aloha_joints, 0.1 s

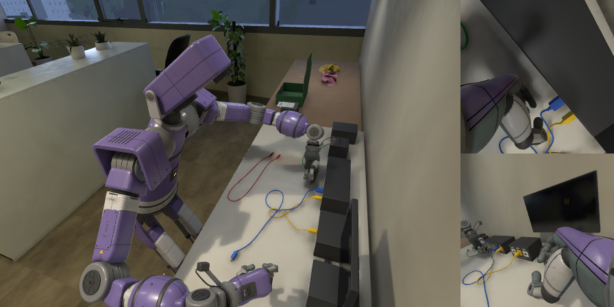R joints 28 51 4 100 111 -63 -7, 460 -241 140, -10 79 -60, 94 28 21, 9, tips 17 30 107, 18 64 108, 6 44 74, -10 40 67. L joints 82 53 -62 69 102 -77 93, 546 253 59, -3 -92 -39, -8 -38 92, 11, tips 17 -30 106, 17 -68 108, 6 -44 74, -10 -40 66. Torso joints 446. Base. Camera 573 -650 817, -33 75 -57, 93 36 -6
[1.427, 0.922, -1.087, 1.199, 1.782, -1.348, 1.624, 0.11, 0.017, -0.030, 0.106, 0.017, -0.068, 0.108, 0.006, -0.044, 0.074, -0.010, -0.040, 0.066, 0.486, 0.890, 0.069, 1.739, 1.931, -1.092, -0.129, 0.09, 0.017, 0.030, 0.107, 0.018, 0.064, 0.108, 0.006, 0.044, 0.074, -0.010, 0.040, 0.067, 0.446, 0.000, 0.000, 0.000]

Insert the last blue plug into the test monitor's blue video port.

[1.434, 0.982, -1.101, 1.389, 1.698, -1.302, 1.647, 0.10, 0.017, -0.030, 0.106, 0.017, -0.065, 0.107, 0.006, -0.044, 0.074, -0.010, -0.040, 0.066, 0.486, 0.890, 0.068, 1.740, 1.930, -1.091, -0.128, 0.09, 0.017, 0.030, 0.107, 0.017, 0.064, 0.108, 0.006, 0.044, 0.074, -0.010, 0.040, 0.067, 0.446, 0.000, 0.000, 0.000]
